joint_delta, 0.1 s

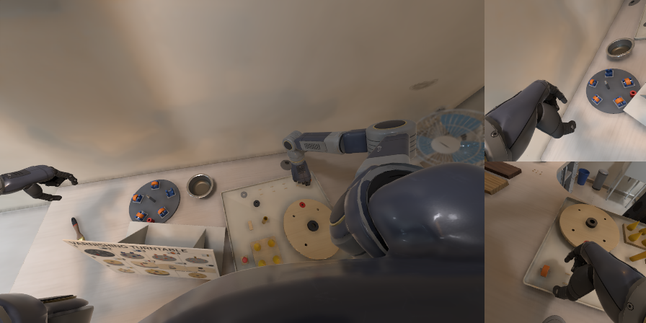R joints 54 71 -127 68 82 -81 -141, 361 -425 73, 15 -38 -91, -97 12 -21, 38, tips 15 11 125, 15 83 126, 7 44 74, -10 41 66, -21 39 59. L joints 80 73 -78 65 101 -73 -61, 482 480 280, 0 0 -100, -77 64 0, 27, tips 15 -18 124, 15 -75 125, 6 -44 74, -10 -40 66, -21 -39 59. Torso joints 689. Base. Head -17 57. Camera 100 -20 786, 52 -16 -84, -30 -95 0

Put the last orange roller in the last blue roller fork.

R520490488479455514469501t500500500i500500500m500500500l500500499 L500500500499500500500499t500501500m500500500r500500500l499500500
